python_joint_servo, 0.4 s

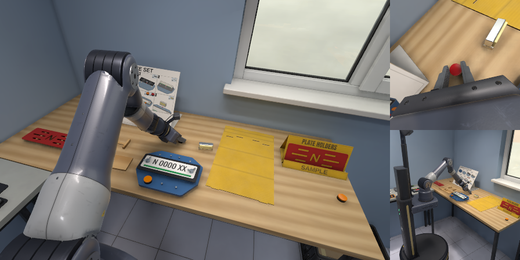R joints -10 66 72 -78 31 -68, 707 3 821, 58 -41 -71, -58 -81 -1, 29. Torso joints 515. Base. Camera 3 -216 1426, 78 17 -60, 25 -97 5
arm.servo_j([-0.179, 1.147, 1.252, -1.357, 0.541, -1.189])
arm.gripper.move(0.029)
torso.move(0.515)
base.move(0.000, 0.000, 0.000)

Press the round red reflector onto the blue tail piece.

arm.servo_j([-0.179, 1.132, 1.256, -1.341, 0.543, -1.208])
arm.gripper.move(0.000)
